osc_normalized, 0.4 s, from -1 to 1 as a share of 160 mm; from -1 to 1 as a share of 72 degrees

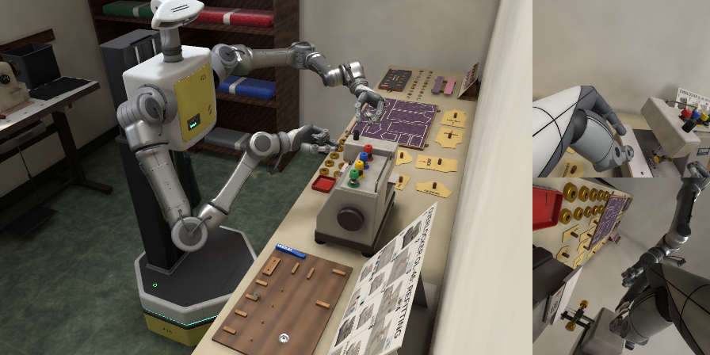R 614 0 209, 99 8 -9, -7 100 5, 2, tips 17 38 134, 17 64 135, 7 49 68, -11 42 63. L 669 163 229, -1 -87 -50, -100 1 0, 8, tips 16 -33 134, 17 -68 135, 7 -47 80, -11 -43 71. Base. Camera 949 -1158 894, -37 75 -55, 91 42 -4

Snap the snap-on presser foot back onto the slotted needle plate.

[0.025, 0.004, -0.402, 0.004, 0.017, 0.000, 1.00, 0.000, 0.000, 0.000, 0.000, 0.000, 0.000, 0.000, 0.000, 0.000, 0.000, 0.000, 0.000, 0.000, 0.000, 0.000, 0.000, 0.000, 0.000, 0.83, 0.000, 0.000, 0.000, 0.000, 0.000, 0.000, 0.000, 0.000, 0.000, 0.000, 0.000, 0.000, 0.000, 0.000, 0.000]
